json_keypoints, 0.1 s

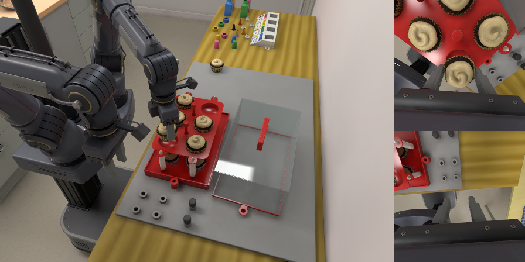R 381 -328 263, 0 1 -100, 0 -100 -1, 36. L 420 -106 172, 0 0 -100, 61 -79 0, 59. Base. Camera 665 -670 800, -18 67 -72, 97 26 0
{"right": {"points": [380.9, -328.1, 382.6, 380.7, -299.6, 262.7, 380.7, -355.4, 262.4]}, "left": {"points": [420.8, -105.7, 292.2, 444.2, -136.7, 172.0, 396.4, -74.3, 172.3]}, "base": [0.0, 0.0, 0.000]}

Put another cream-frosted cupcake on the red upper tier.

{"left": {"points": [420.2, -105.6, 288.5, 443.6, -136.9, 168.5, 396.1, -74.6, 168.5]}, "base": [-0.1, 0.0, 0.000]}
